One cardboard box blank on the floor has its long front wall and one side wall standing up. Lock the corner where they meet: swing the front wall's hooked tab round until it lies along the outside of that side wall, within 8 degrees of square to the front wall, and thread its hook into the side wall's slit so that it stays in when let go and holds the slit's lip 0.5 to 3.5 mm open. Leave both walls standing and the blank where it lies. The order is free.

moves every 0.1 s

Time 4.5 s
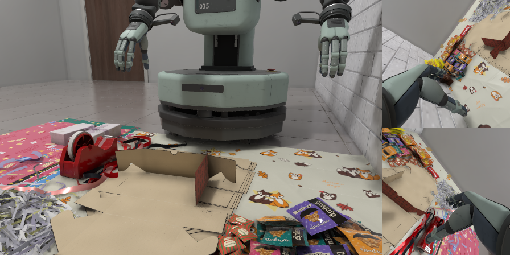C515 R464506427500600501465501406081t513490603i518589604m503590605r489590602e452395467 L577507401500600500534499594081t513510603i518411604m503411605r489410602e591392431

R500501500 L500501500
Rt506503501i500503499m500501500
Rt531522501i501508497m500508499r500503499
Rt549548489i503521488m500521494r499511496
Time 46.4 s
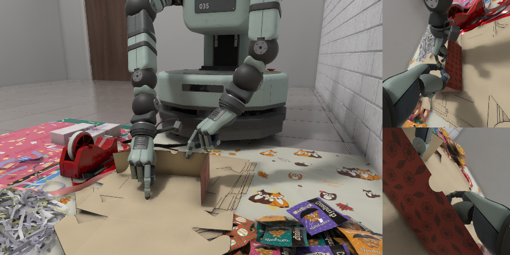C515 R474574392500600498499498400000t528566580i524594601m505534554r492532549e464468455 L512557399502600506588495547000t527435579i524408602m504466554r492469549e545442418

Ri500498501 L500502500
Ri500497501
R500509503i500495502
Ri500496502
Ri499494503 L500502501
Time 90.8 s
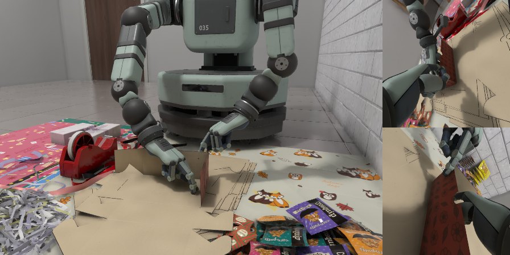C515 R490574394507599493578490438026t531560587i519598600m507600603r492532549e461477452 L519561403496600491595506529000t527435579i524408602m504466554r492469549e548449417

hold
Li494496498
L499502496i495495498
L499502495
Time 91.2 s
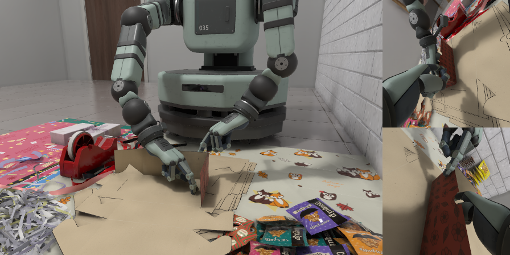C515 R490574394507599493578490438027t531560587i519598600m507601603r492532549e461477452 L519561403496600491595506529000t527435579i524408602m504466554r492469549e547449417

L499502494i495496498
Li495495497
L500502495
L500501495i495495498
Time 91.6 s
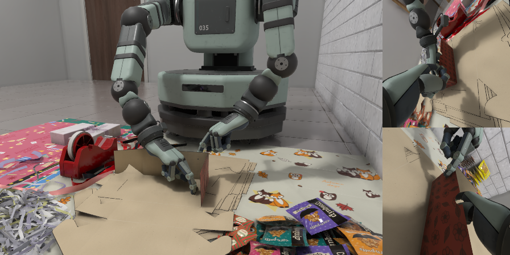C515 R490575394507599493578490438027t531560587i519598600m507601603r492532549e461477452 L519561402496600491595506529000t527435579i524408602m504466554r492469549e548449417

Li495496499
hold
Rm502488504
hold
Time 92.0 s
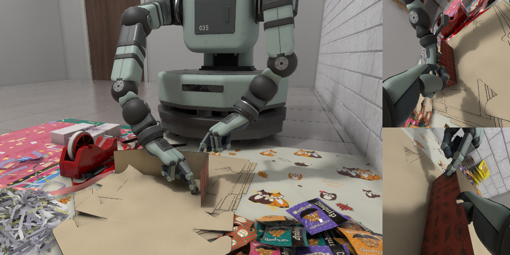C515 R490575394507599493578490438027t531560587i519598600m507601603r492532549e461477452 L519561402496600491595506529000t527435579i524408602m504466554r492469549e547449417

hold
R501509505 L500502499
R501505505 L501501501
R501500504m503489504 L501500504i495496498
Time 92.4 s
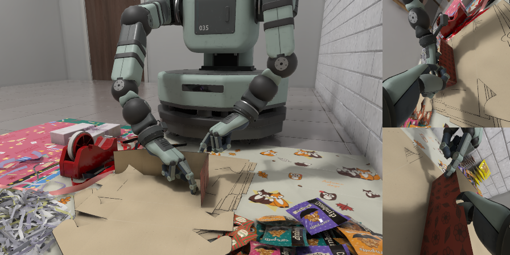C515 R490574394506600494578491438027t531560587i519598600m507601603r492532549e461476452 L519561402496600491595506530000t527435579i523406602m504466554r492469549e547449417

R500494503m503490504 L501497504
R499485501m503493503 L501491503
R499475500m502496502 L501485502500500500500i501500500
R497466499 L503478501i504503501
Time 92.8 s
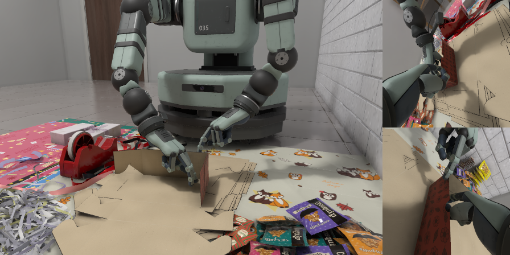C515 R490567395504600496578494438022t531560587i520598600m510593607r492532549e462466450 L520556404496599490595506530000t527435579i519404600m504466554r492469549e547445418

R494461500 L505474500i505504502
R491457505500503500500m501499500 L509472499
R487457511501506500500 L513474498
R480460519501509500500 L518477497
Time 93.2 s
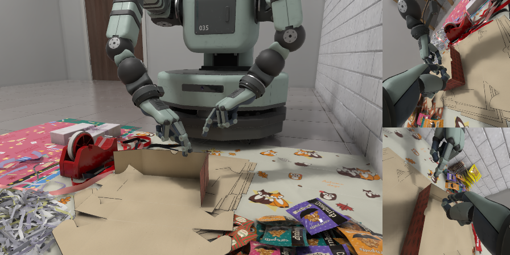C515 R486549397503600496575495435022t531560587i520598600m510592607r492532549e461446450 L523544404496599491595506530000t527435579i524407602m504466554r492469549e550433420

R474466527500512499500 L521481496
R472472533500515499500 L525484495
R472478535501516500500 L526487495
R472484534501515500500 L525491496
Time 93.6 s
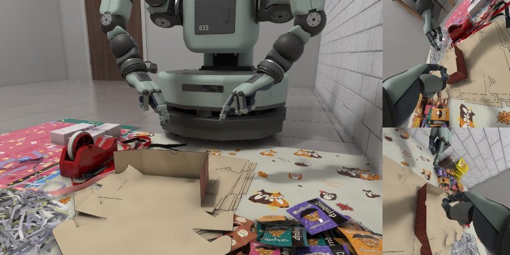C515 R474535410503600495560495420022t531560587i520598600m510592607r492532549e456427457 L534536402496599491595506530000t527435579i524408602m504466554r492469549e558426420

R474488531501513500500 L524494497
R480494524501511500500 L520496497e511497499
R486497516500508500500 L515498497e507498500
R493500508 L508501499
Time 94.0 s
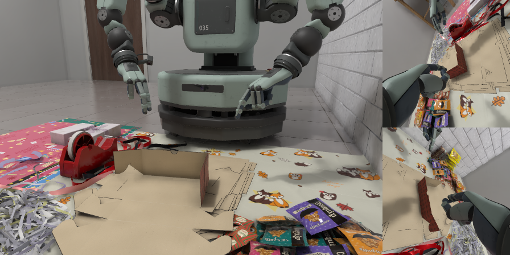C515 R465531421502600495546495411022t531560587i520598600m510592607r492532549e451420462 L542534401496600491595506530000t527435579i524408602m504466554r492469549e563425420

hold
R499502500501500500500
hold
R500502500
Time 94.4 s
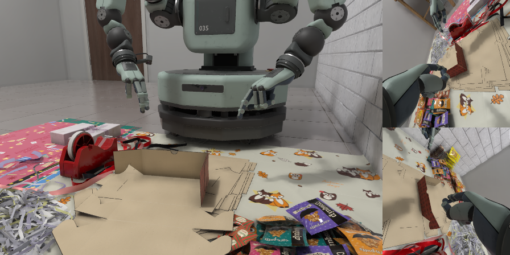C515 R465531422502600496545495411022t531560587i520598600m510592607r492532549e451420463 L543534401496600491595506530000t527435579i524408602m504466554r492469549e564425419

Rt499494505i499500500r500500501
Rt497475516i498497502m499499500r500497512
Rt491457519i498493503m497498499r499507538
Rt485442512i498492503m495499498r498539551
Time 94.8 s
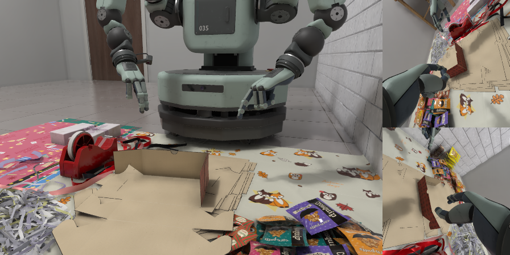C515 R465531422502600496545495411049t526530604i519593602m507590607r492530576e451420463 L543534401496600491595506530000t527435579i524408602m504466554r492469549e564425419

Rt485453503m496499499r498555539
Rt490469497m497500499r499550515
Rr500527500
Rt498494498r500512498
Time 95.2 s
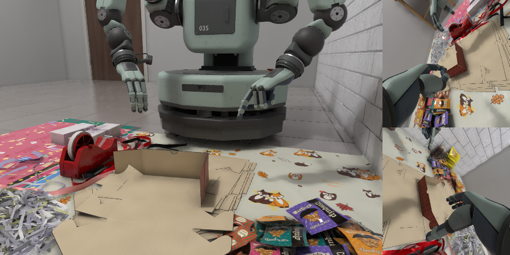C515 R465531422502600496545495411081t513491604i518589604m504590605r490587603e451420463 L543534401496600491595506530000t527435579i524408602m504466554r492469549e564425419

hold
hold
Lt500505507i499500500m500501503r500500501
Lt497525521i497501501m500500519r500503511
Lt492549526i495503501m499478544r499493538
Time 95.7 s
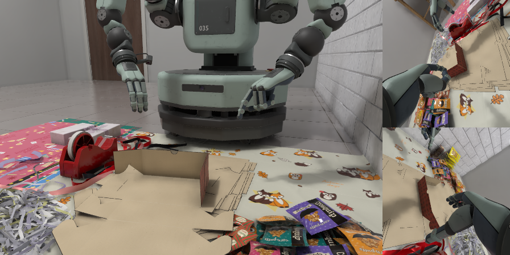C515 R465531422502600496545495411081t513490603i518589604m504590605r490590602e451420463 L543534401496600491595506530000t527441587i523408602m504468560r492470552e564425419

Lt489558519i495503502m499450546r498461551
Lt489548506m499451530r498445540
Lt492533497i498501501m500468508r499449515
Lt495518496m500483500
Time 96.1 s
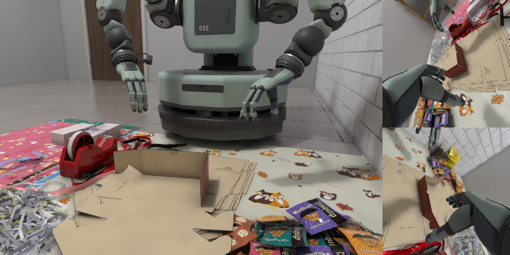C515 R465531422502600496545495411081t513490603i518589604m504590605r490590602e451420463 L543534401496600491595506530074t515501606i518410604m503420606r490422604e564425419

Lr500488498
hold
hold
hold
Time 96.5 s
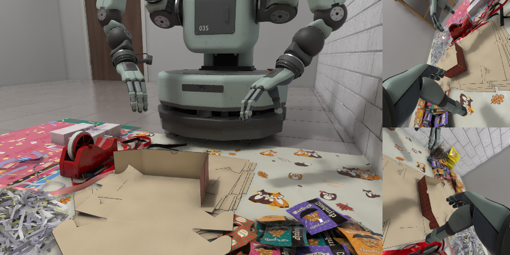C515 R465531422502600496545495411081t513490603i518589604m504590605r490590602e451420463 L543534401496600491595506530081t513510603i518411604m503411606r490410603e564425419

hold
hold
hold
hold
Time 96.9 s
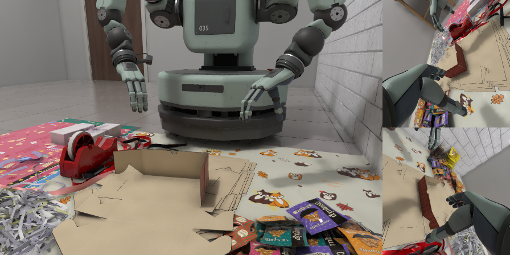C515 R465531422502600496545495411081t513490603i518589604m504590605r490590602e451420463 L543534401496600491595506530081t512510603i518411604m503411606r490410603e564425419

hold
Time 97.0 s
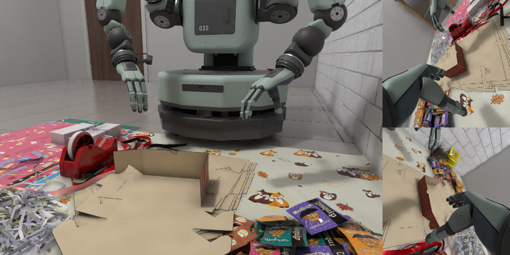C515 R465531422502600496545495411081t513490603i518589604m504590605r490590602e451420463 L543534401496600491595506530081t512510603i518411604m503411606r490410603e564425419

hold
hold
hold
hold
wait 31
done
